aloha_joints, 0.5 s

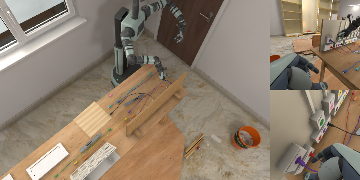R joints 96 55 80 96 61 24 71, 611 -299 203, 74 43 -51, -4 -73 -68, 15, tips 12 20 104, 13 60 105, 5 36 61, -8 34 55. L joints 100 64 62 93 18 -41 -50, 490 191 222, -39 -68 -62, -87 50 0, 14, tips 13 -20 105, 13 -58 106, 5 -36 63, -8 -34 55. Torso joints 791. Base. Camera 766 -1427 1892, -20 44 -88, 88 48 5
[1.746, 1.109, 1.085, 1.629, 0.315, -0.724, -0.866, 0.18, 0.013, -0.020, 0.105, 0.013, -0.058, 0.106, 0.005, -0.036, 0.063, -0.008, -0.034, 0.055, 1.680, 0.952, 1.395, 1.680, 1.069, 0.421, 1.233, 0.18, 0.012, 0.020, 0.104, 0.013, 0.060, 0.105, 0.005, 0.036, 0.061, -0.008, 0.034, 0.055, 0.791, 0.000, 0.000, 0.000]

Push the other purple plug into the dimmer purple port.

[1.745, 1.108, 1.085, 1.627, 0.314, -0.725, -0.866, 0.18, 0.013, -0.020, 0.105, 0.013, -0.058, 0.106, 0.005, -0.036, 0.062, -0.008, -0.033, 0.056, 1.686, 1.251, 1.351, 1.865, 0.679, 0.288, 0.555, 0.19, 0.012, 0.020, 0.104, 0.013, 0.058, 0.105, 0.005, 0.036, 0.062, -0.008, 0.034, 0.055, 0.791, 0.000, 0.000, 0.000]
